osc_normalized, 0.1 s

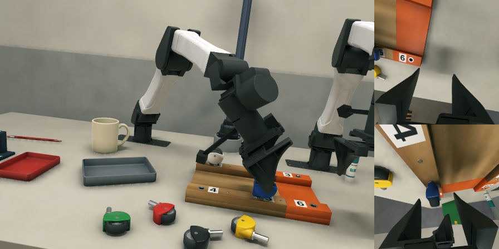R 423 107 67, -2 67 -74, -100 -4 -1, 75. L 398 292 109, 3 -1 -100, -11 99 -1, 75. Camera 1035 46 307, -96 -18 -22, -21 97 9

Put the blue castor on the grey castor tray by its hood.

[0.002, 0.002, -0.003, 0.000, 0.000, 0.000, -1.00, 0.000, 0.000, 0.000, 0.000, 0.000, 0.000, -1.00]
